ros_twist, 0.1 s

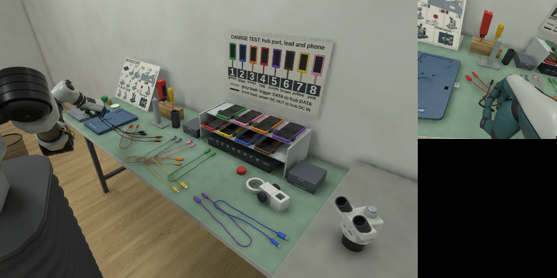R 627 -299 899, 30 2 -95, 7 -100 0, 0, tips 17 38 106, 20 51 108, 7 45 63, -10 43 56, -22 42 51. Base. Camera -634 -342 1442, 78 -34 -52, -42 -91 -4

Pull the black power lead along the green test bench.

twist: {linear: {x: -0.002, y: -0.003, z: 0.137}, angular: {x: 0.02, y: 0.01, z: 0.07}}
gripper: {position: 0.000}
thumb: {thumb_x: 0.000, thumb_y: 0.000, thumb_z: 0.000}
index: {index_x: 0.000, index_y: 0.000, index_z: 0.000}
middle: {middle_x: 0.000, middle_y: 0.000, middle_z: 0.000}
ring: {ring_x: 0.000, ring_y: 0.000, ring_z: 0.000}
little: {little_x: 0.000, little_y: 0.000, little_z: 0.000}
cmd_vel: {linear: {x: 0.000, y: 0.000}, angular: {z: 0.00}}
